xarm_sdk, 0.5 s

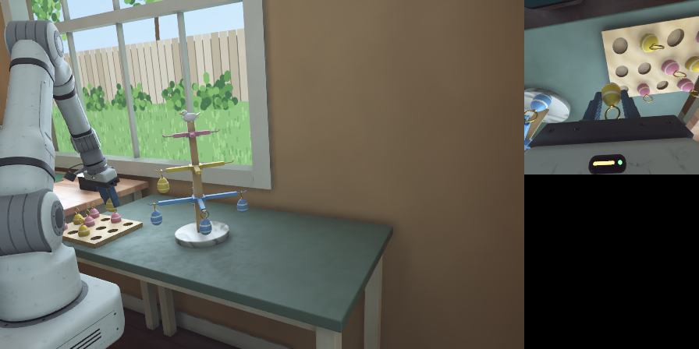R 499 327 127, 25 -1 -97, 6 100 0, 34. Camera -278 -691 487, 84 48 -24, 48 -88 -5
arm.set_servo_cartesian([498.6, 326.9, 127.3, 179.9, 14.5, 176.5])
arm.set_gripper_position(264)

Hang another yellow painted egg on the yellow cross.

arm.set_servo_cartesian([484.4, 200.4, 198.7, 180.1, 8.2, 198.7])
arm.set_gripper_position(220)
